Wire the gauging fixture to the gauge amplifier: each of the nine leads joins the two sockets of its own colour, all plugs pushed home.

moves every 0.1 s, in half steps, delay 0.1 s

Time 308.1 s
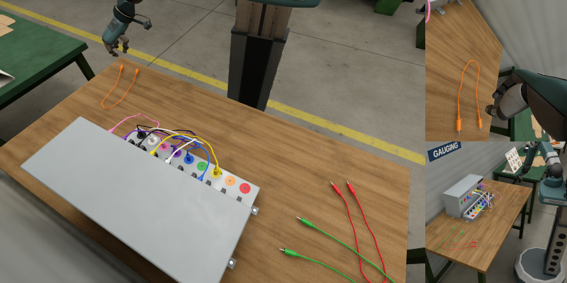C556 R410623439484595528420504440010t515529624i515564625m506544574e477491453

R485534538484532495500
R487534538482532495500
R487536538482532497500
R487538533482532497500
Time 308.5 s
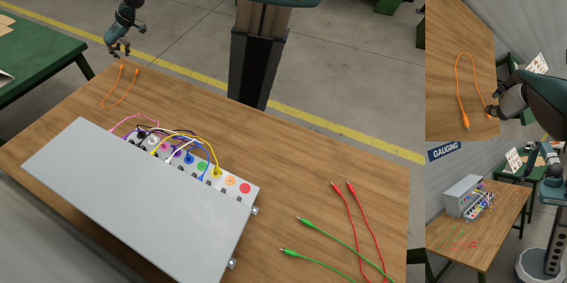C556 R408630446493598518408501460010t515529624i515564625m506544574e472498457

R488540529482530497500
R492544521484528497500
R495546516487524498500
R499540511489518497500
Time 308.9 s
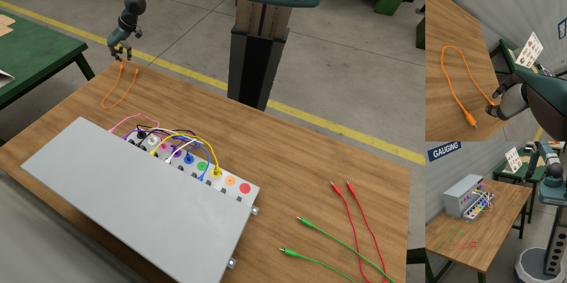C556 R405639451499600506402500481010t515529624i515564625m506544574e468505461

R501530504491512499500
R500514500
R500506500498502501500
hold
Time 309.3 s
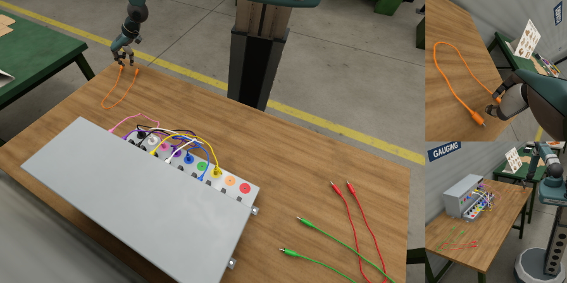C556 R405645452500600500400500491010t515529624i515564625m506544574e466511462

hold
hold
R511506503
R522514504
R531522505
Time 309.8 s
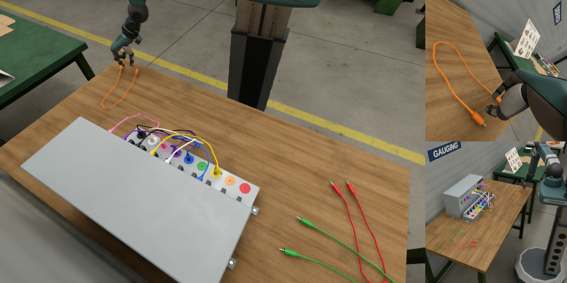C556 R406646453500600500400500491010t515529624i515564625m506544574e466511462

R533528504
R526532502500500500500
R513530502
R504524501
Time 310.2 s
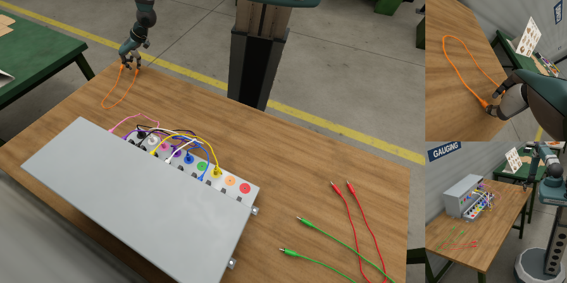C556 R412651453500600500400500491010t515529624i515564625m506544574e465514462

R503520501
R500510500
R500504500
Ri500501500
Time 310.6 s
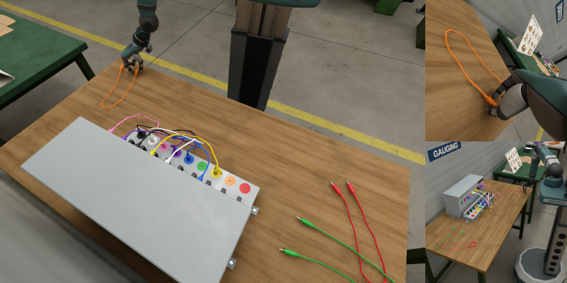C556 R412655454500600500400500491010t515529624i515564625m506544574e464518462

Rt500505500i500496500
hold
hold
Rt500504500i501495500
Rt500504500i501495500
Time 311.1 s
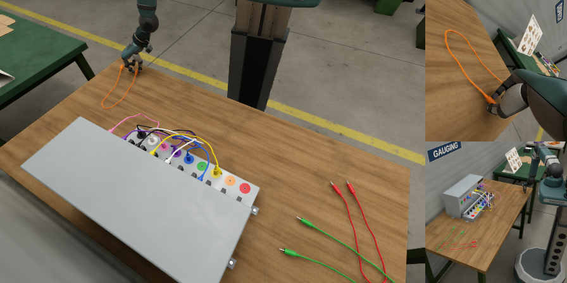C556 R412655453500600500400500491005t515533624i515561625m506544574e464518462

hold
Rt500502499i500497499m500500499
Rm500500498
R502502499504494501500m500500497
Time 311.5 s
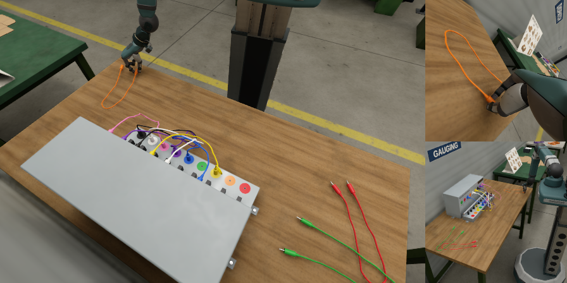C556 R412655454500600500400500491002t515534625i516559626m506544574e464518462

R501502497513482502500
R501502496520472502500
R501504496522468504500
R503504495523468505500
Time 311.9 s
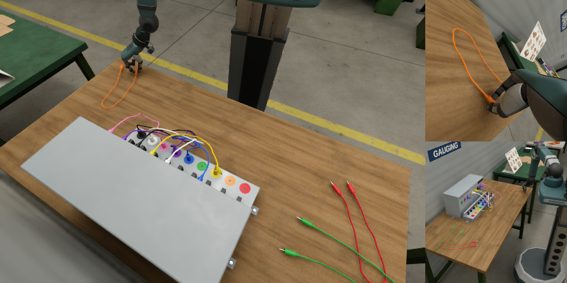C556 R412655454498600506401499483003t515534624i516559626m506544572e464518461

R503504495521470508500
R505504494521470508500
R505504494521470508500
R505506494522470510500
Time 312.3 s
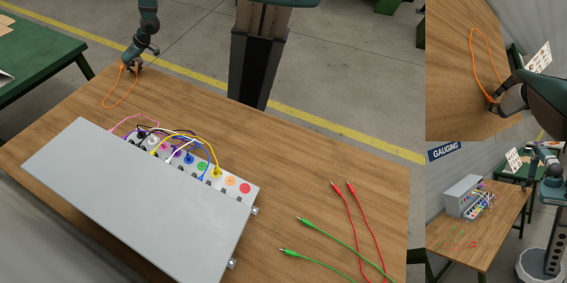C556 R412655453490597521408499460002t515534624i516559625m506544571e465518460

R505506494523470512500
R505506496523470514500
R505506496522472516500
R505506496522474516500
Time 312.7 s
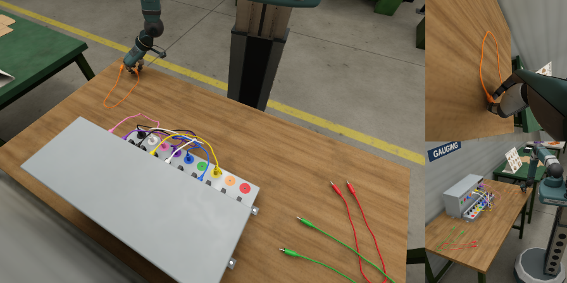C556 R413655453476591533419500441002t515534624i516559625m506544571e464519458

R505506496522474518500
R506508498521476521500
R506508498522478522500
R506508498522478524500
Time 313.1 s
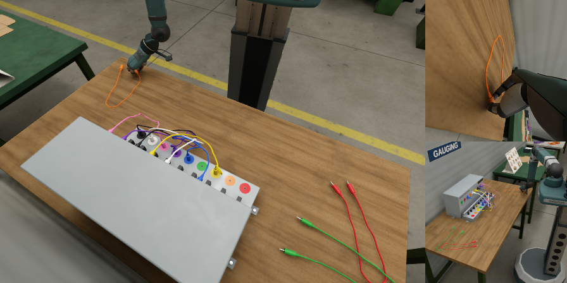C556 R413655453458581540431500428002t515534624i516559625m506544571e464523456

R506508498520480525500
R506508498521482527500
R506508498521484527500
R504508499515488522500
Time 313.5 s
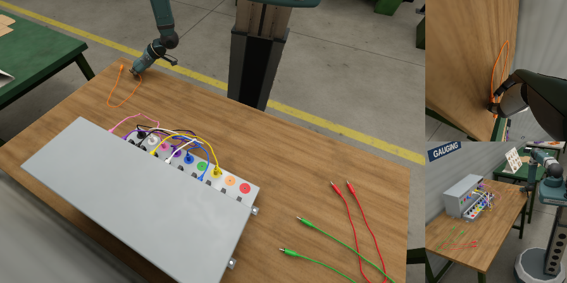C556 R413656453439566544442500419003t515534624i516560626m506544571e463530455

R502504499508494512500
hold
hold
Rt501503500i501496499m500500499
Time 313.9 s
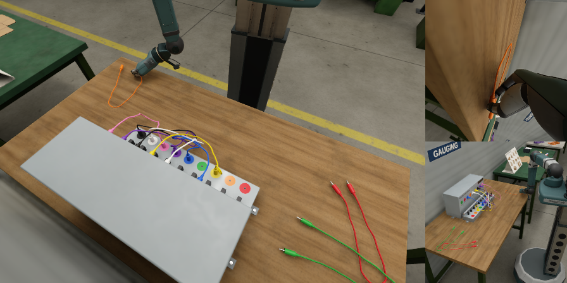C556 R414656452430556545446500416003t515534624i516560626m506544571e463535455

R502500499t501507498i501492497m500500498
R506496494500498500500t501512496i502487495m500500497
R513490488500496500500m500500497
R521478481500494500500t502512496m500500497
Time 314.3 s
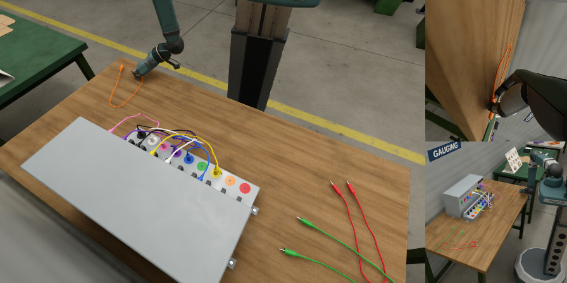C556 R414656452430556544446500416001t515535624i516558625m506544570e463535454

R528470476500494500500m500500497
R533466471500492500500m500500497
R536464468501490502500
R538464467501490502500t501512496m500500497
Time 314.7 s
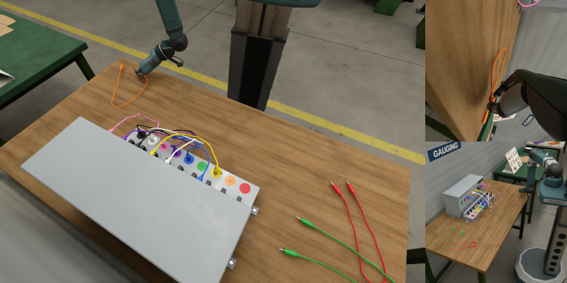C556 R420651447428556541450500413001t515535624i516558625m506544566e464529451

R538464467500490500500
R538464467500490500500
R538464467499490498500
R538464467495492497500
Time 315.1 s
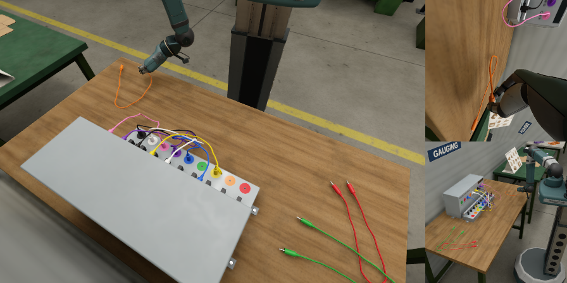C556 R427643440425556536457500410001t515535624i516558625m507544563e467522445

R538462467491494497500
R538462467486498496500
R536462468483500493500
R536460468480502490500
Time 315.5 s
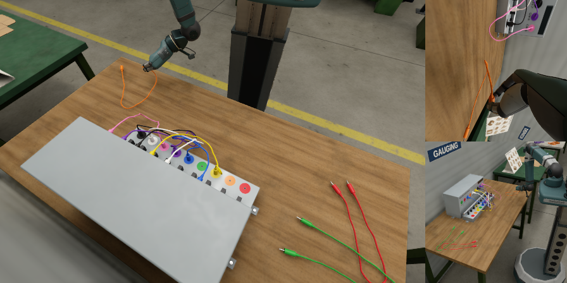C556 R435635433425559530460496408001t515535624i516558625m507544563e470515440

R536462468479502488500
R539464465479502488500
R546470460477500488500
R553474456477498488500
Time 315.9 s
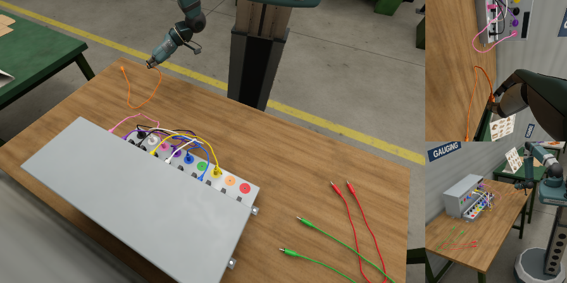C556 R442629427430568523458487410001t515535624i516558625m507544563e475506436

R560480452479496486500
R567486447481494485500
R572490444480492483500
R574490441480490483500
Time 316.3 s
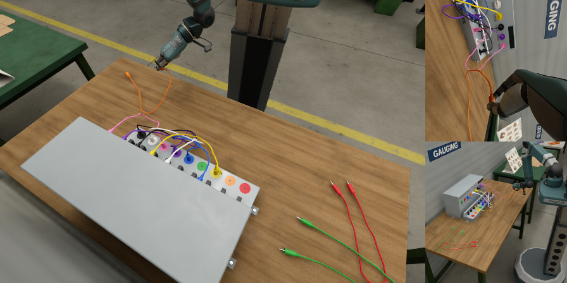C556 R454624418437577511458478412001t515535624i516558625m507544563e481501428

R574490441480490483500
R574490441482490483500
R572490442484490482500
R574490441484488482500
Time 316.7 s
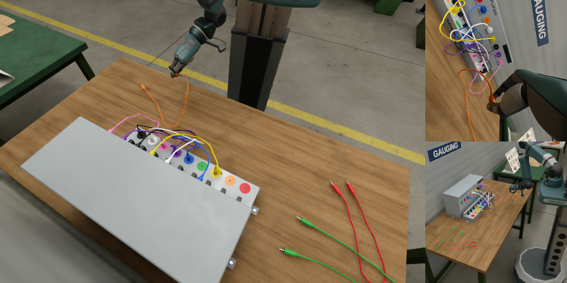C556 R471622404447585494461469413001t515535624i516558625m507544563e489499419

R574492441483488480500
R574492441485490480500
R574492441487490479500
R574490441487488479500
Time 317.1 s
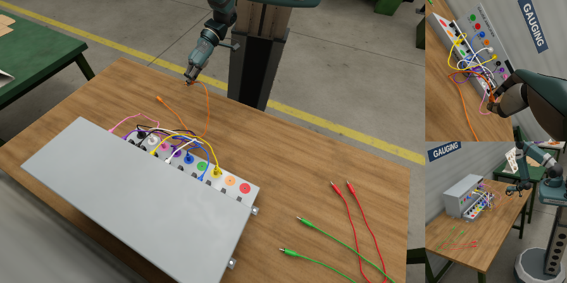C556 R486620392460590481463465414001t515535624i516558625m507544563e500497410

R574490441489490478500
R571490438488490476500
R568492437490492476500
R560494431491494478500
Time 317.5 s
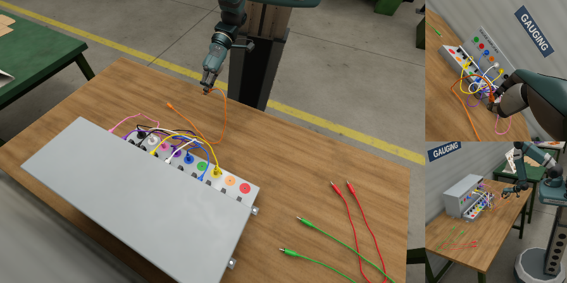C556 R501618379476593471463464414001t515535624i516558625m507544563e512493404

R549496422491496478500
R535496411493500477500
R522498405495502477500
R515500401495506477500
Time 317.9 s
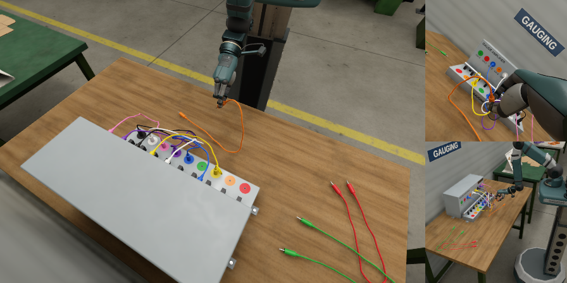C556 R511618363492593465460465415001t515535624i516558625m507544563e521491402

R510502398493508477500
R507502397493508477500
R508502399495508477500
R508500399495510477500
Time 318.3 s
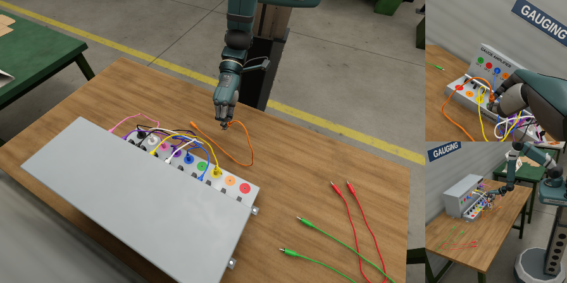C556 R514618342506592461450469419001t515535624i516558625m507544563e526492399

R507502401495510477500
R506510412495510478500
R504520425497512478500
R501534449497514476500
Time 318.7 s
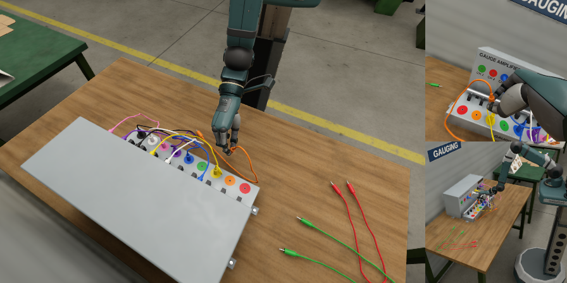C556 R516619322519589458440476423001t515535624i516558625m507544563e528497395

R500546468495514478500
R498554488496514482500
R497554497497512484500
R496544501497508490500
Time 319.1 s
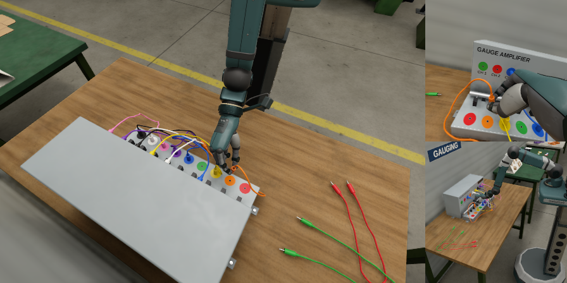C556 R517628314528584454430484430001t515535624i516558625m507544563e528508391

R499532503498504494500
R499516503t503513496i502490497m500501499
R498506501
Rt501512496i502488496
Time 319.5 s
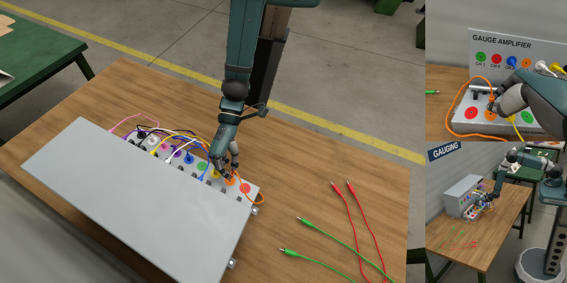C556 R517635314530582451427488433001t515535624i516558625m507544563e527514389

hold
hold
R500512500493504498500
R498522501488506495500
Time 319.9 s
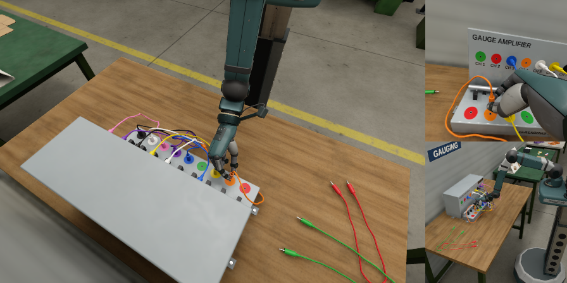C556 R517635314530582451427487433001t515535624i516558625m507545562e527514389

R499524503
R498514501497502497500
R501510502t501511497i502489496
R501510502
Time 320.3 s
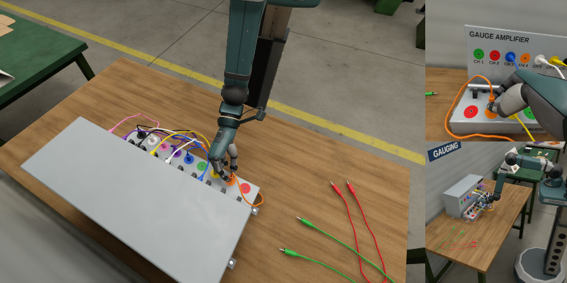C556 R516638313531579446425486436001t515535624i516558625m506545562e527519388

hold
R499508503
hold
hold
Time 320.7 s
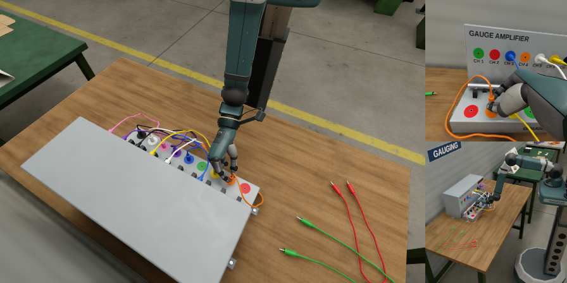C556 R517639313531578446424486436002t516535624i516558625m506545562e527520388

R501500502
R501494502
R503494503
R504496505
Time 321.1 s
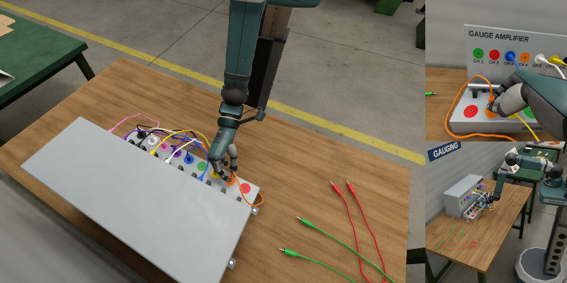C556 R516639314531579446424486436002t515535624i516558625m506545562e527519388

R503502503
R501506502
R500510500
R500510500
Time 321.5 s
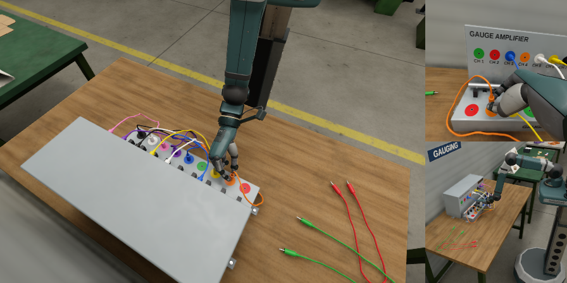C556 R517639314531579446424486436002t515535624i516558625m506545562e527519388

hold
hold
hold
R501508502t502513496i502487496
R501510502
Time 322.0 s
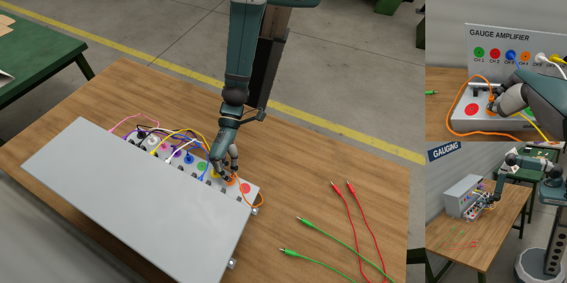C556 R517639314531578446425486436002t515535624i516558625m506545562e527520388

Rt501514495
Ri502486495
hold
hold
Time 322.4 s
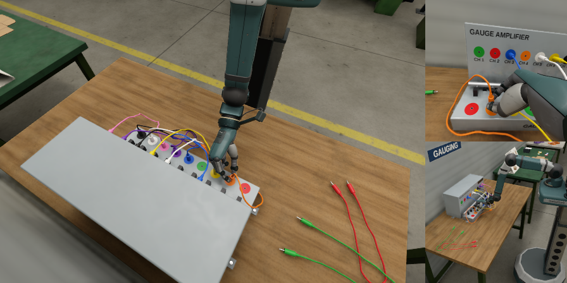C556 R517640314531578446425486436001t516535624i517558625m506545562e527521388

hold
R499504503506496505500t501516495i501484494
R499502503511492509500t501517494i502483493
R499504504i502482493
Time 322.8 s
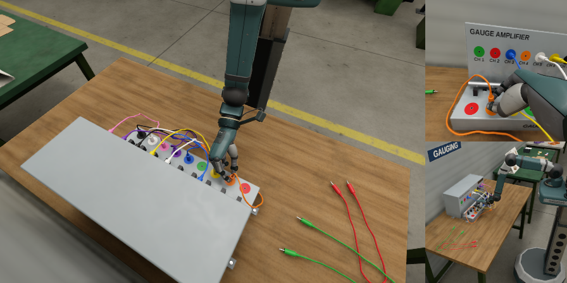C556 R517640314530579447425485435001t516535624i517558625m506545562e527520388

R501510504t501518494
R501514504
R501518504
hold
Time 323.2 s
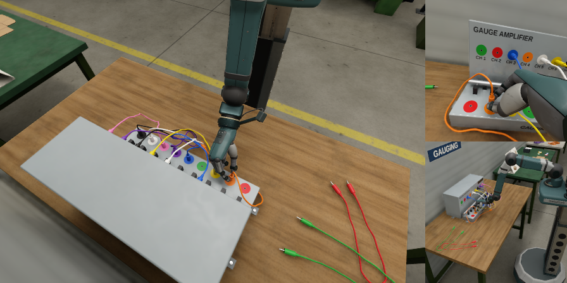C556 R517640314529582451427485433001t516536624i516558625m506545562e527519388

R502512506
R502510506502500499500
hold
hold
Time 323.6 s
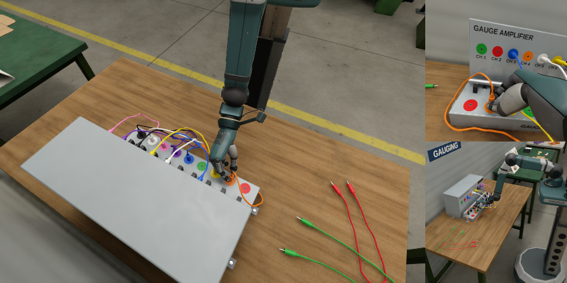C556 R517641315529582451428485433001t516536624i516558625m506545562e527520388

R501508504t502526489i505474488m500500501
R501504502t503530486i506470485
R500500500508500498500t502523491i504477490m500499503
R499496498511502494500t500509497i501492497m500499503
R499494496513502494500t499498500i499502500m500499509
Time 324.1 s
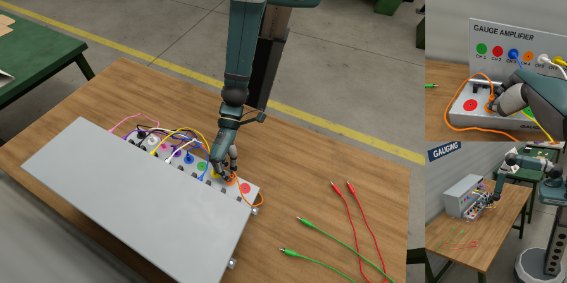C556 R517641315529583452428487432000t516536624i517557625m506545564e527519388

R498490494513502494500t500497500i499503500m500499509
R500490494515502493500i499502500m500500508
R500488494513502494500i499501500
hold
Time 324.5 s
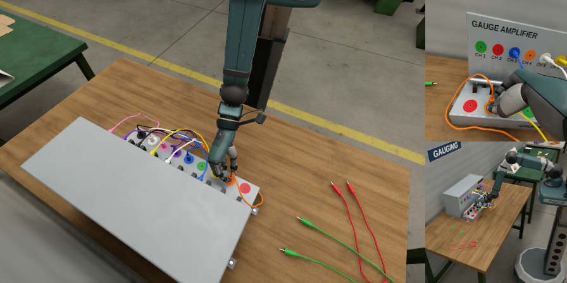C556 R517640314532586460426496433004t515533624i516561625m507543573e527516389

hold
hold
Rt500505500i501495500
hold
Rt500503500i501494500
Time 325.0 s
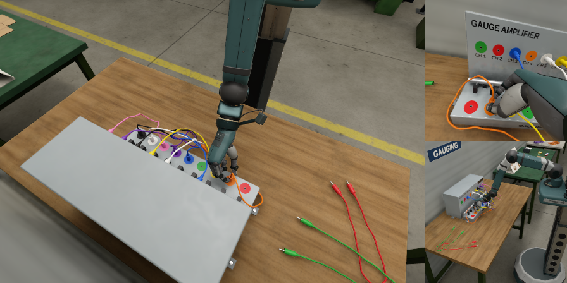C556 R517639314533586462426500433004t515533624i515560626m507544575e527514389

Rt501513496i502487496m500500498
Rt502526490i504474489m500500497
R500500500502500499500t504536483i507466481m500500497
R500502500t504535483m500500497
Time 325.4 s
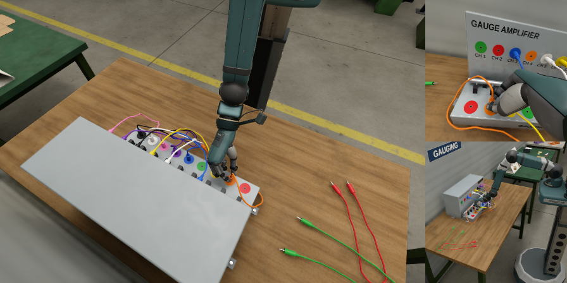C556 R517639314533586462426500433000t515535625i517558626m507544573e527514389

R501504502m500500497
R500512506m500500497
R502520508m500500497
R503524510
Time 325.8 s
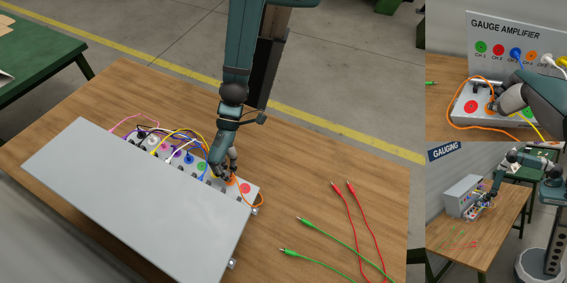C556 R517639314533587463426500433000t515536624i516557626m507544569e527514389

R503526510m500500497
R503528510
R504530507m500500497
R506532505
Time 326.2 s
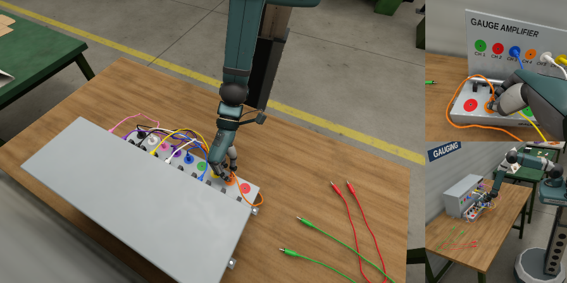C556 R517640314533586462426499433000t516537624i516558626m507544566e527516389

R506526505m500501497
R505526503
hold
hold
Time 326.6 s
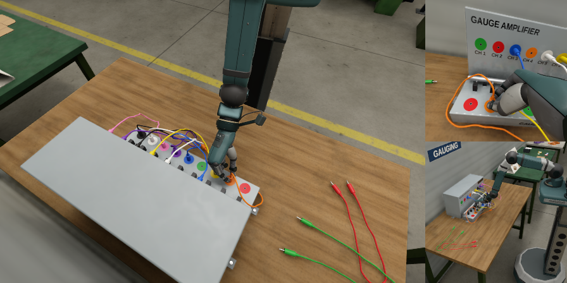C556 R517641314533586462426499433000t516537624i516558626m507545563e527517388

hold
R503522503
R503518503
R504522505
R506526506
R506526505
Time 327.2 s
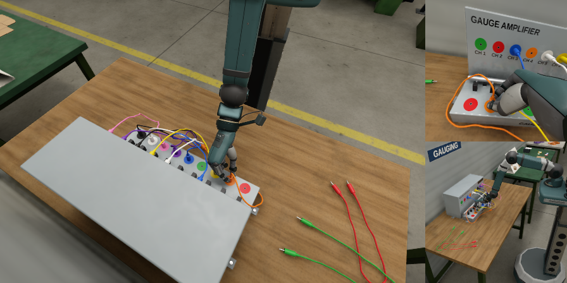C556 R517641314533586462426499433000t516537624i516558626m507545563e527516388

R504526501
hold
R503526501
hold
R503526501
hold
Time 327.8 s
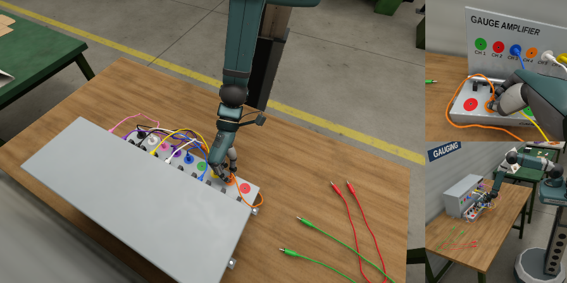C556 R517641314533586462426499433000t516537624i516558626m507545563e527517388

hold
R501514502t503530486i506469484m500500501
R501502502t501515494i503483493m500500502
R501502502t500498499i500500498m500499506
R501500502t500492500i499506499m500499506
R497494505500500500500t500492500i499507500m500499505
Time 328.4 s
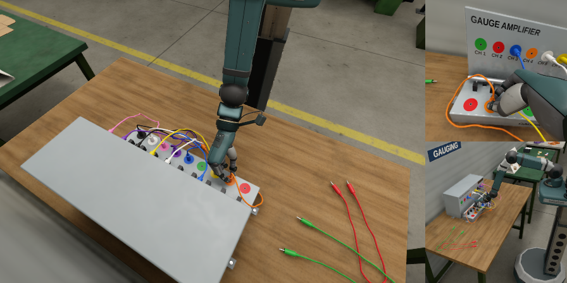C556 R517641314533587463426500433001t515536624i516559625m507545565e527516389

R494482508t500491500i499508500m499500504
R492470513500502500500t500493500i499507500m499500504
R493458517t500496500i500504500m499500504
R497446524500502500500m500500504
